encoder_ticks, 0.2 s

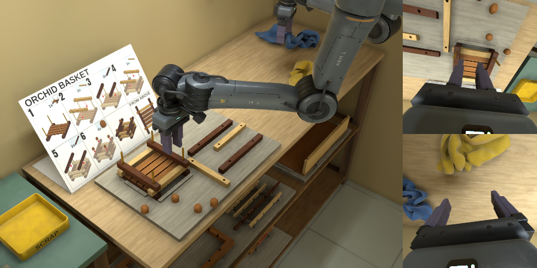R joints -11 -2 20 114 8 -103 -28, 336 -375 174, 0 0 -100, 0 100 0, 94. L joints 5 -1 22 95 -17 -99 -20, 440 363 152, 1 0 -100, 27 96 0, 30. Torso joints 629. Base. Camera -20 1189 958, 32 -71 -63, -91 -41 0
1918,2022,2275,3346,2141,879,1730,94,2102,2037,2295,3124,1850,924,1818,30,629,0,0,2048

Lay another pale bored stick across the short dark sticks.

1918,2022,2274,3346,2141,879,1731,94,2021,2010,2265,3196,1850,936,1842,30,629,0,0,2048
